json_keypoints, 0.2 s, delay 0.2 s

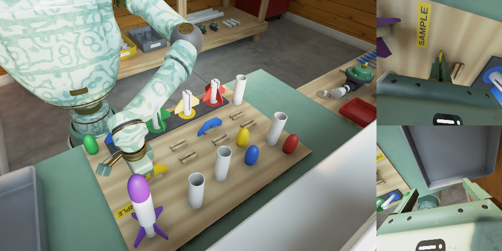R 478 -254 249, 0 0 -100, 0 -100 0, 110. L 535 100 46, -1 1 -100, -99 -15 0, 3. Base. Camera 910 68 620, -63 30 -71, 43 90 1
{"right": {"points": [478.1, -254.0, 369.1, 477.8, -189.2, 249.0, 477.9, -319.2, 249.2]}, "left": {"points": [535.1, 99.5, 165.9, 523.0, 98.4, 45.9, 546.0, 101.9, 45.8]}, "base": [0.0, 0.0, 0.000]}

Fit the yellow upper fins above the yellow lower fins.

{"right": {"points": [478.1, -253.9, 369.1, 477.8, -189.1, 249.0, 477.9, -319.1, 249.2]}, "left": {"points": [534.9, 99.0, 176.5, 524.3, 98.1, 56.5, 544.4, 101.1, 56.4]}, "base": [0.1, 0.0, 0.000]}
